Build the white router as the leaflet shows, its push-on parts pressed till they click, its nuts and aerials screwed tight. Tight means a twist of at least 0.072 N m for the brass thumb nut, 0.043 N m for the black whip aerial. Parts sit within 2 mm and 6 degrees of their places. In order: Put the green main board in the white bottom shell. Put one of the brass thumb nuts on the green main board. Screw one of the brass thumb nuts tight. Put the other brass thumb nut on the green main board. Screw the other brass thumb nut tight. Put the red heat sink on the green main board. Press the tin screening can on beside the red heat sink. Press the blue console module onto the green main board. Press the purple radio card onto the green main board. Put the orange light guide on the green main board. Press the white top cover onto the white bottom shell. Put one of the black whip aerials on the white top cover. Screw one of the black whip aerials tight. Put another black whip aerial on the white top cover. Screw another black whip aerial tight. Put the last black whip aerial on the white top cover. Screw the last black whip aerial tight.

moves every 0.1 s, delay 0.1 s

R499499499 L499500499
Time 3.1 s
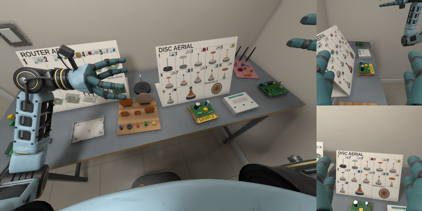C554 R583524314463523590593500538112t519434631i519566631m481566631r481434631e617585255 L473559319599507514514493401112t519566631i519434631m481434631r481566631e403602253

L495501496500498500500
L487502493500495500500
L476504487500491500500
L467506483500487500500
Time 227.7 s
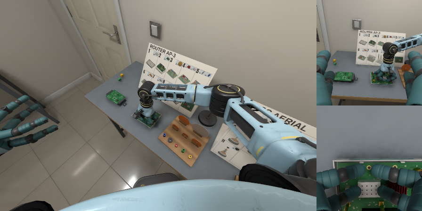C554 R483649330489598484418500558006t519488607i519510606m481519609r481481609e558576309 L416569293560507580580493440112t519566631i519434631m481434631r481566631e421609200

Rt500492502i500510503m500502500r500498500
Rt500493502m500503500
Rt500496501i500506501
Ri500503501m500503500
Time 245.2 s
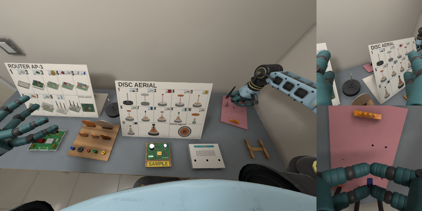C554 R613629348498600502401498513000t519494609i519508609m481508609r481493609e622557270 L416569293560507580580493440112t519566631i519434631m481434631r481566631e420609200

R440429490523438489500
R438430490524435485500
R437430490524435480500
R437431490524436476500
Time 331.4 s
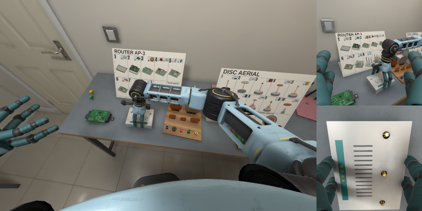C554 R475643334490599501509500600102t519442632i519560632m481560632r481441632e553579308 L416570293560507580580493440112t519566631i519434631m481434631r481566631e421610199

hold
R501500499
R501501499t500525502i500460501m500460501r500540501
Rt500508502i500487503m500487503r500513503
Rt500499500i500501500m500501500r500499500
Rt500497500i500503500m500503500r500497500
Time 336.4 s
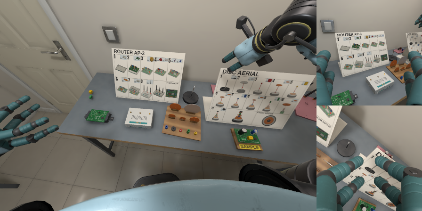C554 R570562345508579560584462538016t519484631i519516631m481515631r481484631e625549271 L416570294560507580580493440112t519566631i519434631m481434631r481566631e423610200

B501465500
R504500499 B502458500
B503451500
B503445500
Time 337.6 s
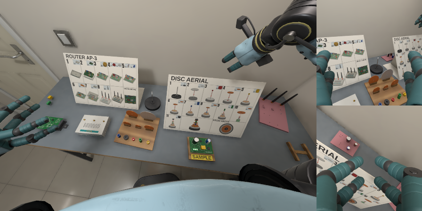C554 R570563345508579560584463538016t519484631i519516631m481515631r481484631e626549271 L416570294560507580580493440112t519566631i519434631m481434631r481566631e424610201

B503436500
B503440500
B503444500
B502450500
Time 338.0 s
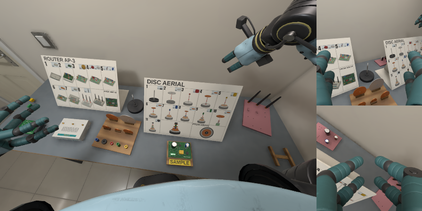C554 R570563345508579560584463538016t519484631i519516631m481515631r481484631e625549271 L416569294560507580580493440112t519566631i519434631m481434631r481566631e423610200

B502456500
B501463500
B501471500
B501479500
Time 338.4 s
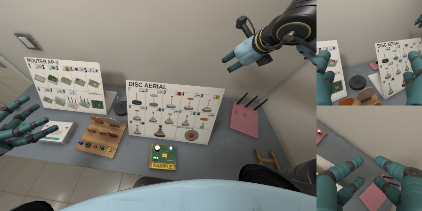C554 R570563345508579560584463538016t519484631i519516631m481515631r481484631e623549270 L416569294560507580580493440112t519566631i519434631m481434631r481566631e421609200

B501487500
hold
hold
hold
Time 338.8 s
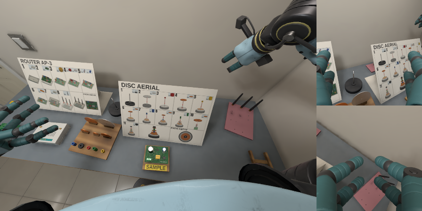C554 R570563345508579560584463538016t519484631i519516631m481515631r481484631e621549270 L415570294560507580580493440112t519566631i519434631m481434631r481566631e420609200

hold
hold
hold
hold
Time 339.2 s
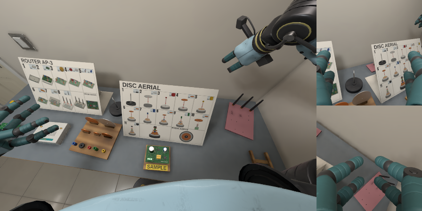C554 R570563345508579560584462538016t519484631i519516631m481515631r481484631e622549270 L416570294560507580580493440112t519566631i519434631m481434631r481566631e421610200

hold
R501500499
R510507500498504503500
R522516501496508507500
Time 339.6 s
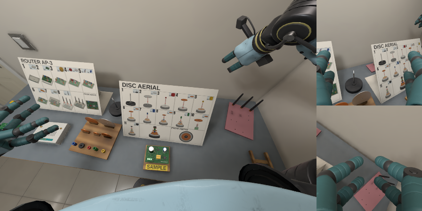C554 R570563345508579560584463538016t519484631i519516631m481515631r481484631e623549270 L416570294560507580580493440112t519566631i519434631m481434631r481566631e421610200

R538528503492517513500
R551538504488525519500
R560544505484534524500
R564548506481541526500
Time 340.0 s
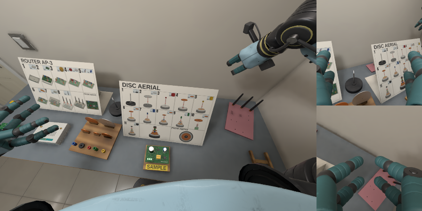C554 R581572346506585552594478525016t519484631i519516631m481516631r481484631e625548261 L416570294560507580580493440112t519566631i519434631m481434631r481566631e421610200

R566549506479548526500
R566550507477552524500
R566551507476554520500
R565551507475554517500
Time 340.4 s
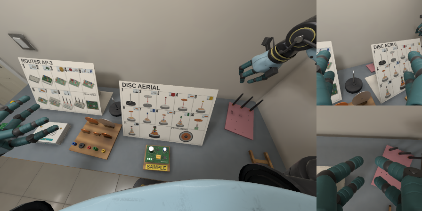C554 R602587348500596529597507477016t519484631i519516631m481516631r481484631e625550262 L416570294560507580580493440112t519566631i519434631m481434631r481566631e420610200

R563552506476550512500
R559551505478545509500
R549549504482536505500
R538544502486528502500
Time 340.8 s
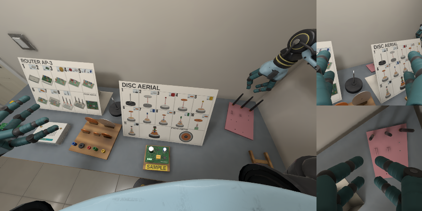C554 R621603349494600504571508430016t519484631i519516631m481516631r481484631e621555272 L416570294560507580580493440112t519566631i519434631m481434631r481566631e420609200

R523536501491517500500
R511528499495510499500
R504518499
hold
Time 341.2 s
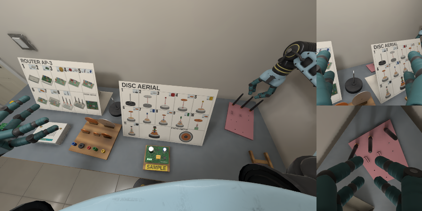C554 R629615350492600495555500417016t519484631i519516631m481516631r481484631e619558277 L416570293560507580580493440112t519566631i519434631m481434631r481566631e420609200

hold
hold
hold
R498506499
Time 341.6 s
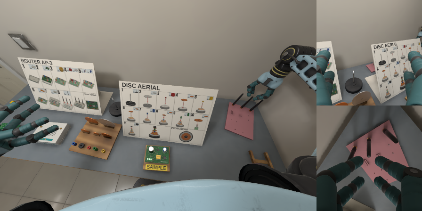C554 R629617350493600495555500416016t519484631i519516631m481516631r481484631e619559277 L416570294560507580580493440112t519566631i519434631m481434631r481566631e420609200

R497513499
R497518499
R498517499
R499512499500499499500
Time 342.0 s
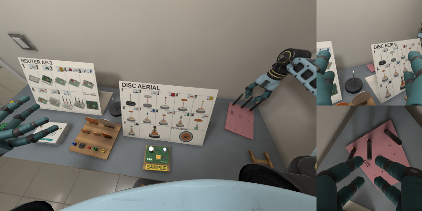C554 R629621350493600495555500416016t519484631i519516631m481516631r481484631e618560278 L416570294560507580580493440112t519566631i519434631m481434631r481566631e420609200

Rt500505500i500495500m500495500r500505500
hold
R499500499500500500500t500505500i500495500r500505500
Rt500506500i500495500m500495500r500505500
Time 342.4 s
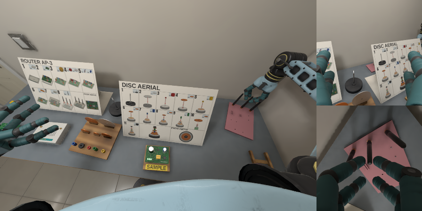C554 R629623350494600495555499417008t519488631i519512631m481511631r481488631e618560278 L416570294560507580580493440112t519566631i519434631m481434631r481566631e420609200

Rt500505500i500495500m500495500r500505500
Rt500501500i500499500m500495500r500505500
Rm500495500r500505500
Rt500505498i500493497m500497498r500504498
Rm500497498
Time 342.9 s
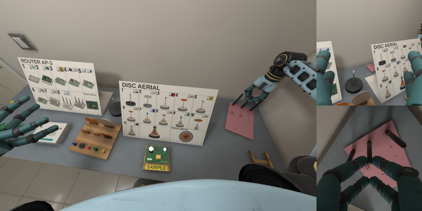C554 R629623350493600495555499416004t519491631i519511632m481507631r481493631e618560278 L416570294560507580580493440112t519566631i519434631m481434631r481566631e420609200

R500496498t500506498m500496497r500504497
R499493498i500493497m500496498
R499489499
R499488499m500497499
hold
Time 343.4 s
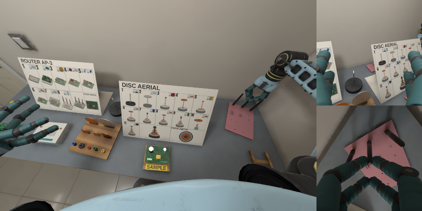C554 R628621350493600495555500417003t519491631i519511632m481506630r481493630e618560277 L416570294560507580580493440112t519566631i519434631m481434631r481566631e420609200

R500494499
hold
hold
hold
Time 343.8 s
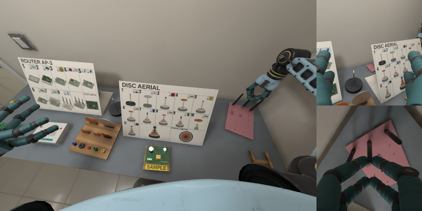C554 R629619350493600495555499417003t519491631i519511631m481507630r481494630e618560277 L416570294560507580580493440112t519566631i519434631m481434631r481566631e420609200

R497486495501497500500
R494472490501493500500
R486457477501484500500
R478449463501475500500
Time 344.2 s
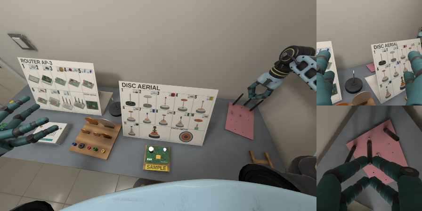C554 R627613348494600496560500420003t519491631i519511631m481507630r481494630e620557274 L416570293560507580580493440112t519566631i519434631m481434631r481566631e420609199

R471447449500467499500
R466449440500461500500
R463452435499457500500
R461455433498454501500e508478449
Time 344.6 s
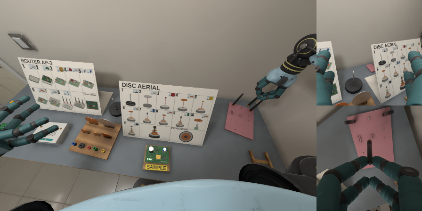C554 R618597332497600496585500448003t519492631i519511631m481507630r481494630e626549259 L416570294560507580580493440112t519566631i519434631m481434631r481566631e420610200

R461456433498455501500e504483451
R462458435497458501500e502488454
R467463441497466501500e499490462
R471468449497473501500e498491468
